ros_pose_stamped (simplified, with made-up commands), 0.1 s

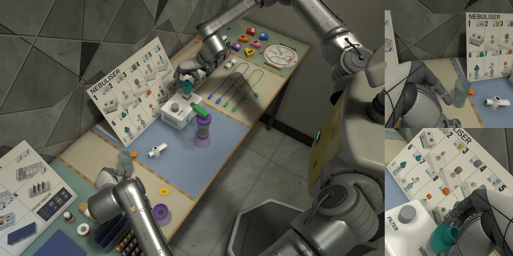R 653 -281 988, -2 1 -100, 99 14 -2, 41, tips 14 21 134, 26 78 136, 6 78 135, -11 43 65. L 678 220 1013, -25 -56 -79, -96 25 12, 14, tips 15 -29 134, 16 -73 135, 7 -47 80, -11 -43 71. Base. Camera 331 572 1915, 19 -56 -81, -94 -35 2
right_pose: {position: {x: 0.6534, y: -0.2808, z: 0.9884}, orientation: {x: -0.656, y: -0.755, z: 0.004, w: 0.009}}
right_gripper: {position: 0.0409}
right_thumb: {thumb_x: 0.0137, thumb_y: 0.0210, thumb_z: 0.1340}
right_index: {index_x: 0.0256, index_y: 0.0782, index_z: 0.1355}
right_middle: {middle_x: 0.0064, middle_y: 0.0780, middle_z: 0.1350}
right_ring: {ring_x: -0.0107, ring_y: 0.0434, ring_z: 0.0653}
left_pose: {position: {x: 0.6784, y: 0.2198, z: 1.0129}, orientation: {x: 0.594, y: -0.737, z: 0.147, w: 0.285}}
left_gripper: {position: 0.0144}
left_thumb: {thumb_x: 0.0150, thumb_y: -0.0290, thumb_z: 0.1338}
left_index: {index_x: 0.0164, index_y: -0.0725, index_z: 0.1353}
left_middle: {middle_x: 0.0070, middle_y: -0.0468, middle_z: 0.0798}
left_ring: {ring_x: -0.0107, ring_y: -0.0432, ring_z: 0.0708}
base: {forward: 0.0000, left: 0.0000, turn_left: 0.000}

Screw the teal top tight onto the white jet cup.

right_pose: {position: {x: 0.6533, y: -0.2809, z: 0.9856}, orientation: {x: -0.795, y: -0.607, z: 0.006, w: 0.009}}
right_gripper: {position: 0.0261}
right_thumb: {thumb_x: 0.0158, thumb_y: 0.0495, thumb_z: 0.1268}
right_index: {index_x: 0.0237, index_y: 0.0631, index_z: 0.1324}
right_middle: {middle_x: 0.0063, middle_y: 0.0640, middle_z: 0.1309}
right_ring: {ring_x: -0.0107, ring_y: 0.0444, ring_z: 0.0623}
left_pose: {position: {x: 0.6786, y: 0.2200, z: 1.0126}, orientation: {x: 0.594, y: -0.737, z: 0.147, w: 0.286}}
left_gripper: {position: 0.0143}
left_thumb: {thumb_x: 0.0155, thumb_y: -0.0290, thumb_z: 0.1339}
left_index: {index_x: 0.0163, index_y: -0.0721, index_z: 0.1353}
left_middle: {middle_x: 0.0069, middle_y: -0.0469, middle_z: 0.0800}
base: {forward: -0.0001, left: 0.0000, turn_left: 0.000}
